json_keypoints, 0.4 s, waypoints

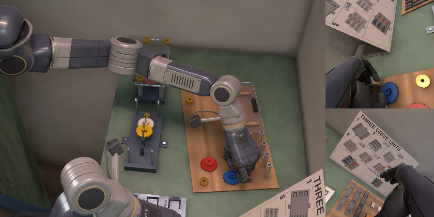R 492 -241 305, 0 0 -100, 100 0 0, 96, tips 15 -12 123, 21 106 124, 4 106 125, -13 107 122, -28 104 102. L 666 95 39, 1 -2 -100, -52 86 -2, 13, tips 17 -27 107, 17 -67 108, 6 -44 74, -10 -40 66, -21 -39 59. Base. Camera 523 -634 1166, -5 64 -77, 100 9 1
{"right": {"points": [491.8, -241.0, 424.8, 433.6, -240.8, 304.9, 549.6, -240.9, 304.7], "thumb": [14.9, -12.0, 123.1], "index": [21.1, 105.6, 124.2], "middle": [3.9, 106.3, 125.3], "ring": [-12.5, 106.7, 121.6], "little": [-28.2, 104.4, 102.2]}, "left": {"points": [665.1, 97.5, 158.6, 657.6, 108.9, 38.3, 674.7, 80.6, 39.1], "thumb": [17.4, -27.2, 106.6], "index": [17.4, -66.7, 107.9], "middle": [6.1, -43.7, 74.2], "ring": [-9.9, -40.2, 65.8], "little": [-21.0, -39.2, 59.3]}, "base": [0.0, 0.0, 0.000]}

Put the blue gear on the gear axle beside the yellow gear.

{"right": {"points": [491.3, -240.6, 425.1, 433.3, -240.4, 305.1, 549.3, -240.4, 305.0]}, "left": {"points": [664.1, 97.8, 128.4, 657.0, 110.3, 8.2, 674.1, 82.0, 8.7], "thumb": [17.4, -27.0, 106.6], "index": [16.9, -66.8, 107.7], "middle": [5.8, -43.8, 73.8], "ring": [-9.9, -40.2, 65.9], "little": [-20.7, -39.2, 59.4]}, "base": [0.0, -0.1, 0.000]}
